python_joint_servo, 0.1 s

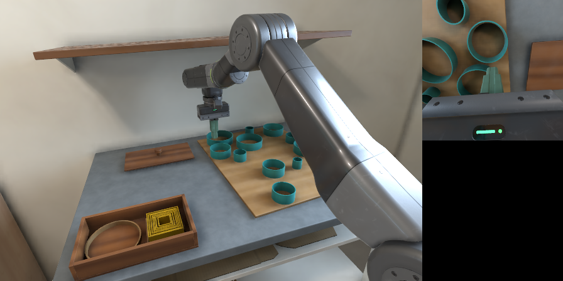R joints -12 61 39 0 80 11, 757 77 70, -1 0 -100, -1 100 0, 0. Torso joints 437. Base. Camera -43 304 437, 88 -23 -42, -28 -96 -5
arm.servo_j([-0.202, 1.067, 0.684, 0.001, 1.395, 0.190])
arm.gripper.move(0.000)
torso.move(0.437)
base.move(0.000, 0.000, 0.000)

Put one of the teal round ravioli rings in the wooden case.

arm.servo_j([-0.157, 1.177, 0.461, -0.001, 1.503, 0.146])
arm.gripper.move(0.002)
